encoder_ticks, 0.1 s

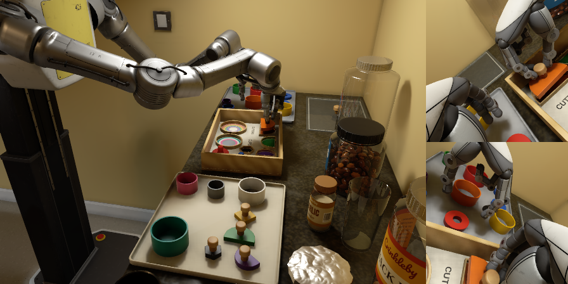R joints 69 3 -52 54 68 -59 -19, 720 179 66, -2 1 -100, 31 95 0, 14, tips 16 34 134, 27 67 136, 6 62 134, -11 46 62. L joints 23 28 -11 111 23 -89 22, 647 304 79, 0 0 -100, -100 8 0, 66, tips 12 -9 134, 26 -92 135, 7 -92 135, -11 -44 72. Torso joints 864. Base. Camera 783 -948 573, -20 85 -48, 97 22 -1
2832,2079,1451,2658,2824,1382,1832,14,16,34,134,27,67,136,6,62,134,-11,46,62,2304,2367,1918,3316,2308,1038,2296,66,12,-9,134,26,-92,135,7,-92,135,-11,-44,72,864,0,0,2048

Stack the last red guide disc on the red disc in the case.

2830,2078,1450,2656,2822,1385,1832,0,16,41,132,25,61,134,6,62,134,-11,45,63,2304,2368,1918,3314,2309,1039,2295,67,12,-10,134,26,-92,135,7,-92,135,-11,-44,71,864,0,0,2048
